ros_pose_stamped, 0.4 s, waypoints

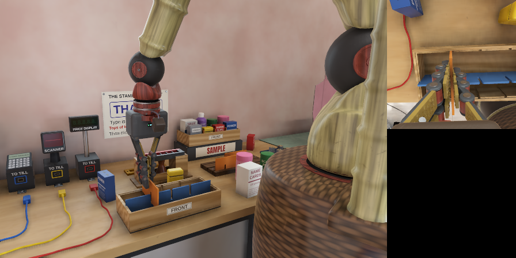R 462 144 895, 7 -2 -100, -32 -95 0, 3. Camera -69 573 1179, 64 -74 -22, -75 -66 1
pose: {position: {x: 0.4621, y: 0.1438, z: 0.8947}, orientation: {x: 0.986, y: -0.161, z: 0.036, w: 0.006}}
gripper: {position: 0.0028}

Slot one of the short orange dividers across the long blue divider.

pose: {position: {x: 0.4632, y: 0.1432, z: 0.8832}, orientation: {x: 0.987, y: -0.162, z: 0.014, w: 0.005}}
gripper: {position: 0.0000}
